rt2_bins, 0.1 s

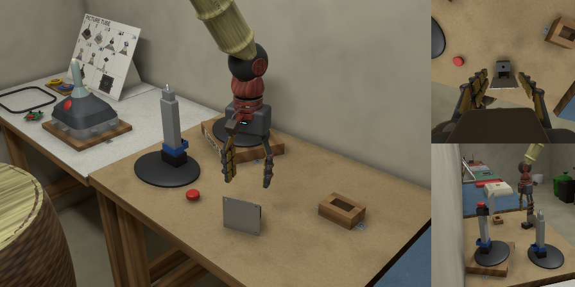R 587 -233 129, 0 0 -100, 18 -98 0, 77. Camera -184 -715 717, 70 52 -48, 58 -81 -3

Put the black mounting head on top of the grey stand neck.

0 128 128 121 128 128 128 126
